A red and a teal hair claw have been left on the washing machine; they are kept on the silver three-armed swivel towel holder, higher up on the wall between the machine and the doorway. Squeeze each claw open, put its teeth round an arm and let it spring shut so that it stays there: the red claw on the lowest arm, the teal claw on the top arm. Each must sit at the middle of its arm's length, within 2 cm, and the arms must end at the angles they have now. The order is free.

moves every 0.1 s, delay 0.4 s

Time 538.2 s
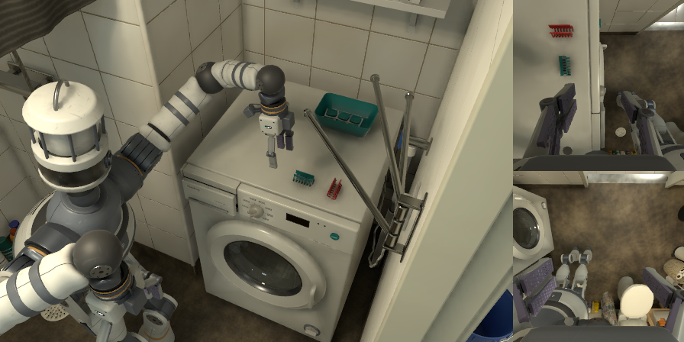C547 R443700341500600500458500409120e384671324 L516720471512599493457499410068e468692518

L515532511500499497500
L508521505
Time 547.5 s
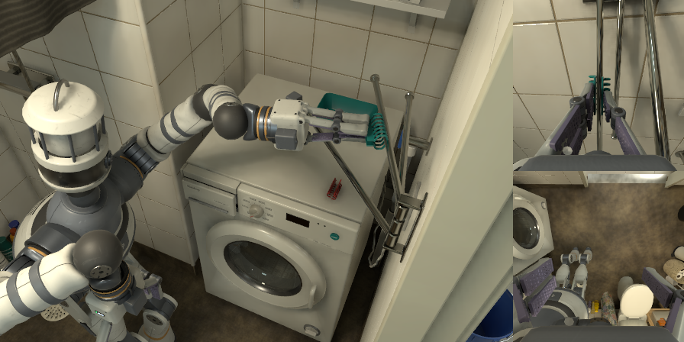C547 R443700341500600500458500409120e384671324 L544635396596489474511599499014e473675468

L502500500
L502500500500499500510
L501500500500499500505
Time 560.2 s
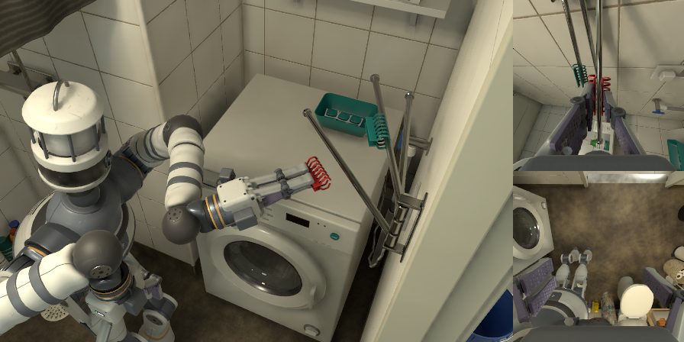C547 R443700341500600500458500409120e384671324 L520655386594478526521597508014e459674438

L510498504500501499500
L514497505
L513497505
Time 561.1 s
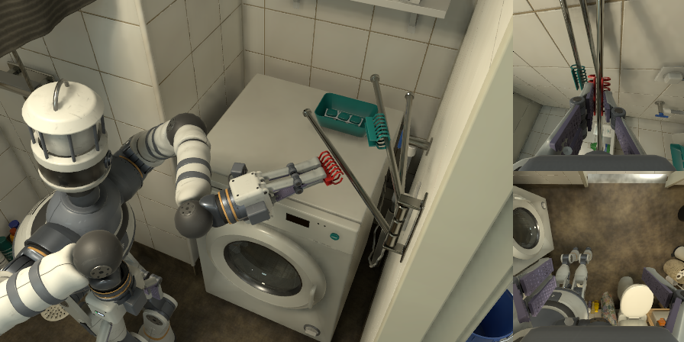C547 R443700341500600500458500409120e384671324 L526653388594477525522597508014e461674440

hold
hold
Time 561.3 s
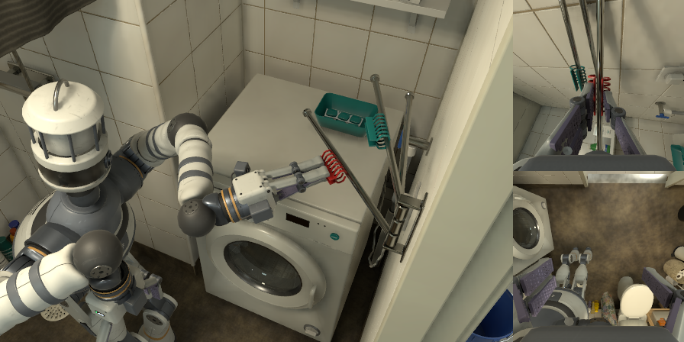C547 R443700341500600500458500409120e384671324 L527653389594477525522597508014e461674440

hold
hold
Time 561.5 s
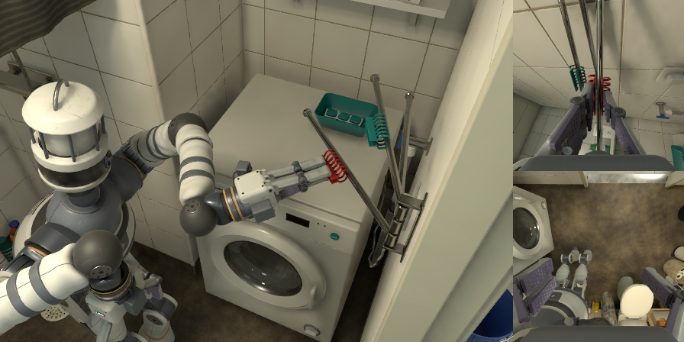C547 R443700341500600500458500409120e384671324 L528653389594477525522597508014e461674441

hold
L499500500
L499499500
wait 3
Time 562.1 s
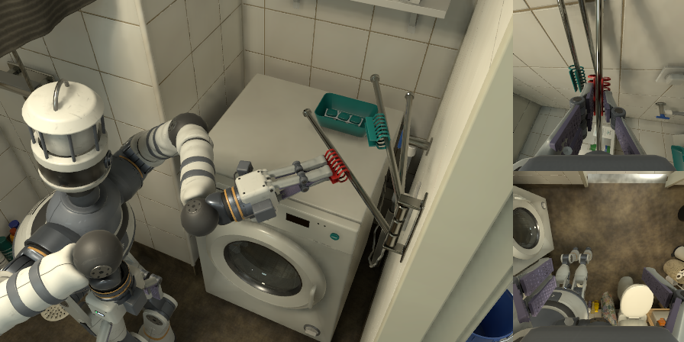C547 R443700341500600500458500409120e384671324 L528653389594477525522597508014e462674441

L501500500499500500500
L502500500
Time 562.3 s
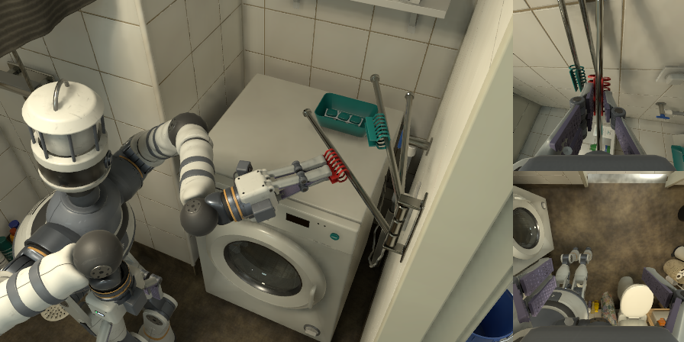C547 R443700341500600500458500409120e384671324 L528653389594477525522597508014e462674441

L502500501
L502500501500500500510
L501500501500500500505
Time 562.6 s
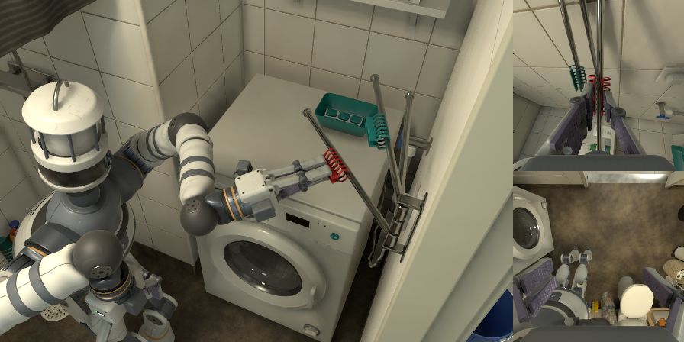C547 R443700341500600500458500409120e384671324 L528653389594477525522597508014e461674441

hold
hold
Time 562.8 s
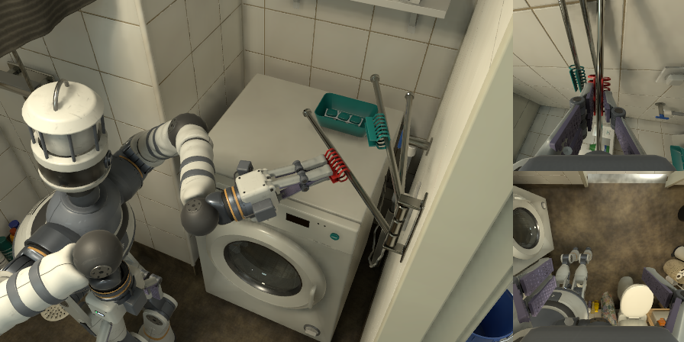C547 R443700341500600500458500409120e384671324 L529653389594477525522597507014e461674440

L500500500500500500503
hold
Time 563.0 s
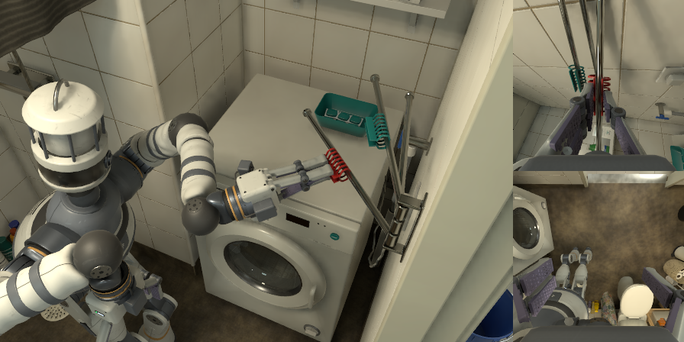C547 R443700341500600500458500409120e384671324 L529653389594477525522597507014e462674441

hold
hold
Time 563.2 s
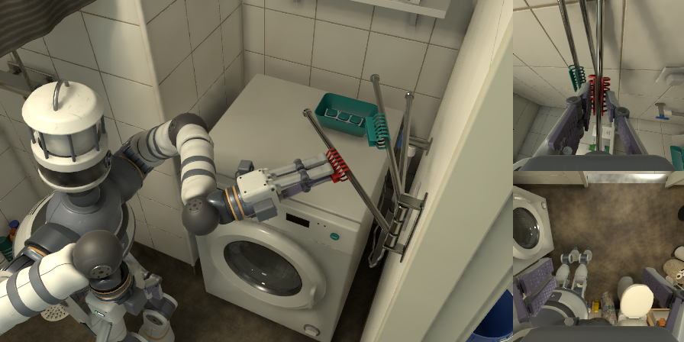C547 R443700341500600500458500409120e384671324 L529653389594477525522597507021e462674441

hold
hold
hold
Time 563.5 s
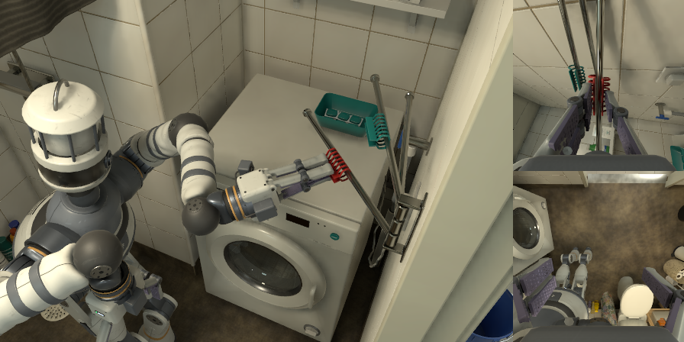C547 R443700341500600500458500409120e384671324 L529653389594477525522597507019e462674441

hold
L496500498
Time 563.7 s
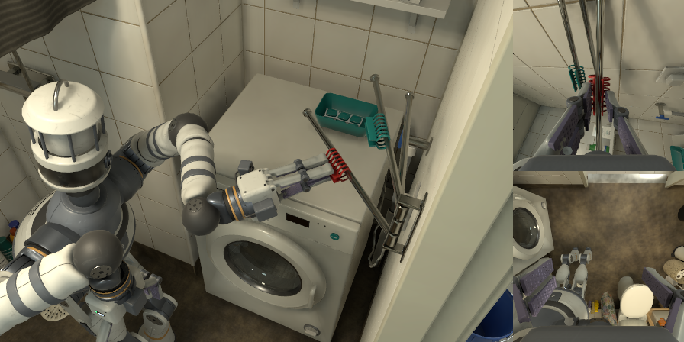C547 R443700341500600500458500409120e384671324 L529653389594477525522597507024e462674441

L490501496
L481503493
L474504491500500500519e493498494
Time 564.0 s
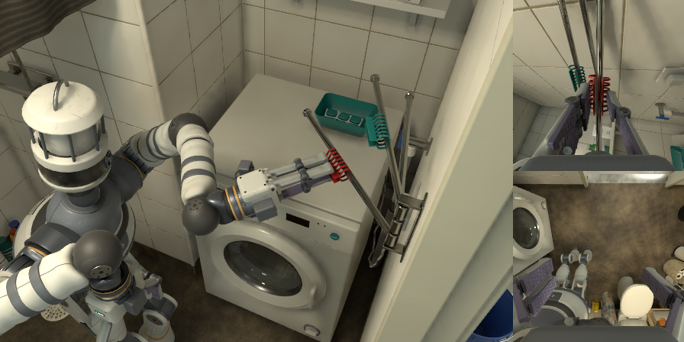C547 R443700341500600500458500409120e384671324 L529653389594477525522597507025e462674441

L465505488e490498491
L459505485500500500537e486498487
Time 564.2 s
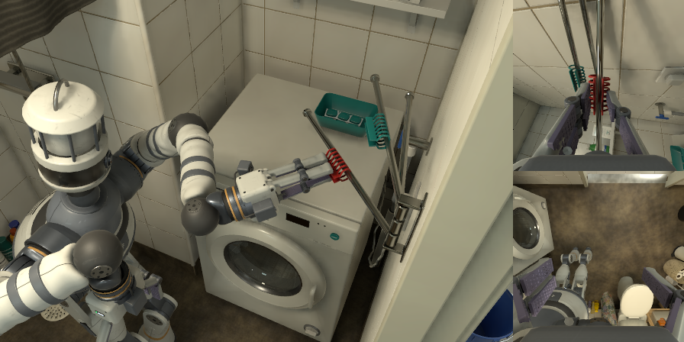C547 R443700341500600500458500409120e384671324 L528653389594477525522597507025e462674441

L456505484e482497484
L456506483500499500540e480499483
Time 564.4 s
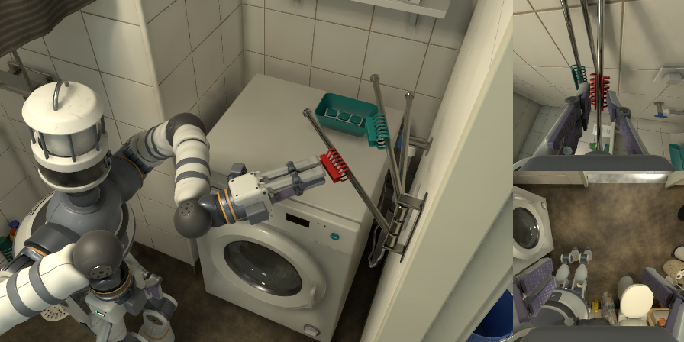C547 R443700341500600500458500409120e384671324 L524654387594477525522597507025e460674440

L463505487499499500540e483500485
L473504490
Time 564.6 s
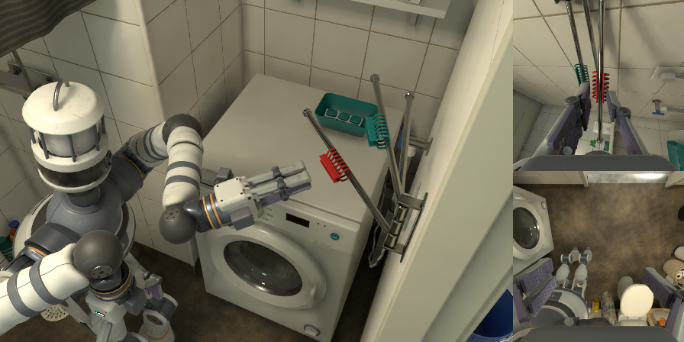C547 R443700341500600500458500409120e384671324 L517655385594477524522597507025e459673439

L485503495
hold
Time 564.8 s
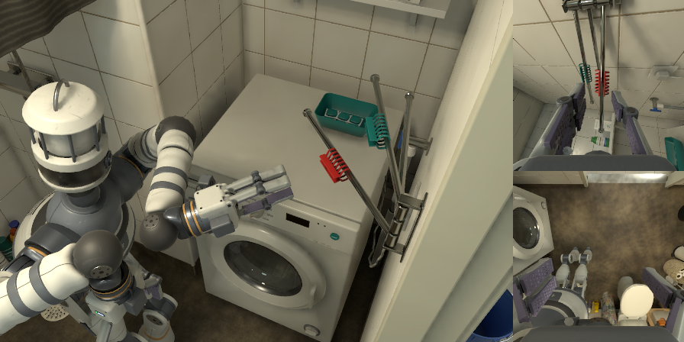C547 R443700341500600500458500409120e384671324 L508656382594477524522597507052e455673436

hold
hold
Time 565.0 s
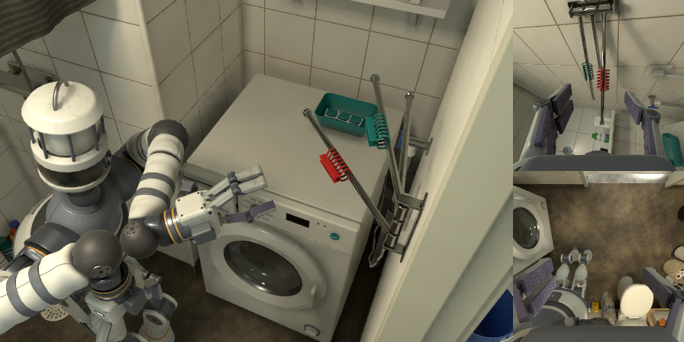C547 R443700341500600500458500409120e384671324 L501657379594477525522597506080e452672433

hold
hold
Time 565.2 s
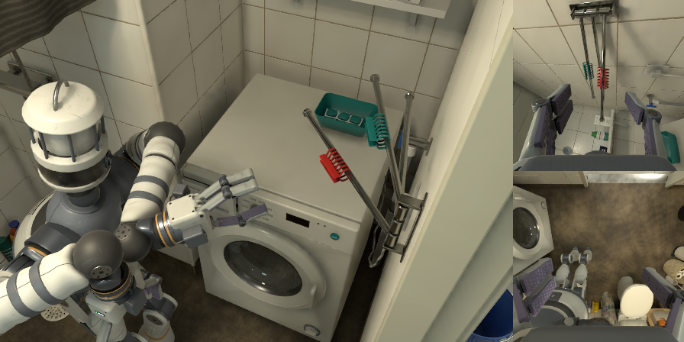C547 R443700341500600500458500409120e384671324 L499657378594477525522597506080e450673431

hold
hold
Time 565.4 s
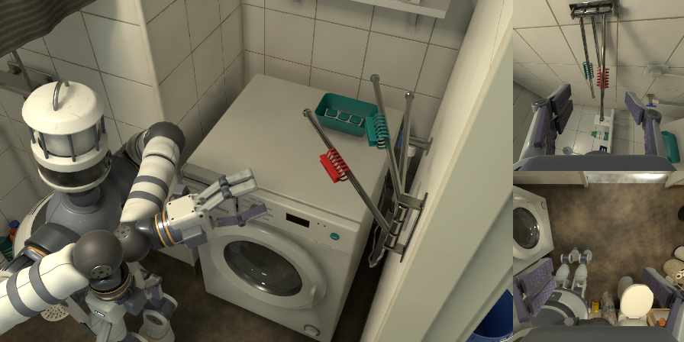C547 R443700341500600500458500409120e384671324 L499657378594477525522597506080e450673431

hold
hold
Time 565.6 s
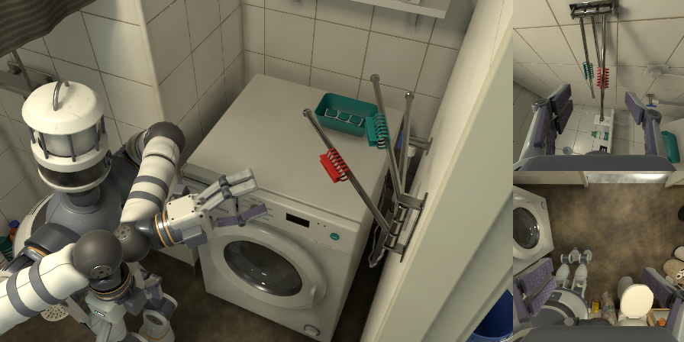C547 R443700341500600500458500409120e384671324 L499657378594477525522597506080e450673431

hold
hold
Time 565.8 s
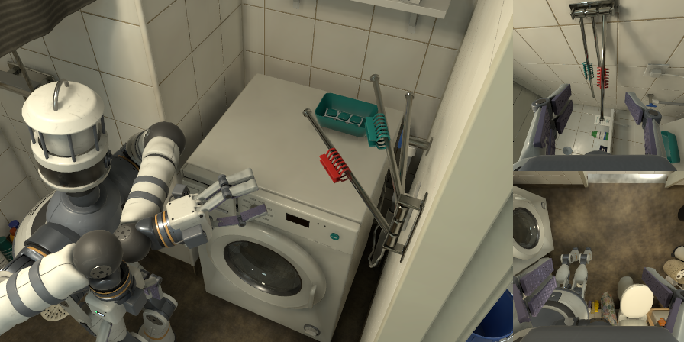C547 R443700341500600500458500409120e384671324 L499657378594477525522597506080e450673431

hold
hold
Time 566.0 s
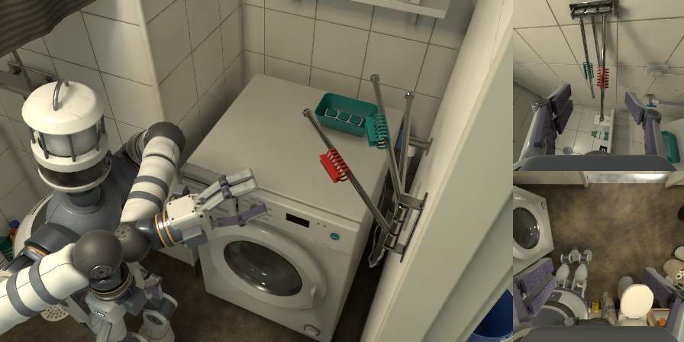C547 R443700341500600500458500409120e384671324 L499657378594477525522597506080e450673431

done
